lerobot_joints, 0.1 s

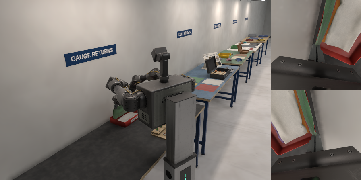R joints 93 2 -128 45 -41 15 36, 770 -110 152, 39 16 -91, 85 33 42, 2. L joints 95 -6 -122 56 -64 -3 86, 700 74 152, 39 15 -91, -85 -32 -42, 2. Torso joints 843. Base. Camera -934 844 985, 80 -49 -34, -54 -84 -5
{"right_j1.pos": 93.3, "right_j2.pos": 2.0, "right_j3.pos": -127.8, "right_j4.pos": 45.0, "right_j5.pos": -40.9, "right_j6.pos": 15.3, "right_j7.pos": 35.7, "right_grip.pos": 2, "left_j1.pos": 94.8, "left_j2.pos": -5.7, "left_j3.pos": -121.5, "left_j4.pos": 55.8, "left_j5.pos": -63.6, "left_j6.pos": -3.2, "left_j7.pos": 85.9, "left_grip.pos": 2, "t1.pos": 842.7, "forward.pos": 0.0, "left.pos": 0.0, "turn_left.pos": 0.0}

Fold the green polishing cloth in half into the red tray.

{"right_j1.pos": 92.3, "right_j2.pos": 3.9, "right_j3.pos": -127.0, "right_j4.pos": 49.3, "right_j5.pos": -40.5, "right_j6.pos": 11.7, "right_j7.pos": 36.3, "right_grip.pos": 3, "left_j1.pos": 93.1, "left_j2.pos": -5.6, "left_j3.pos": -121.1, "left_j4.pos": 57.6, "left_j5.pos": -63.3, "left_j6.pos": -5.2, "left_j7.pos": 87.5, "left_grip.pos": 3, "t1.pos": 842.8, "forward.pos": 0.0, "left.pos": 0.0, "turn_left.pos": 0.0}
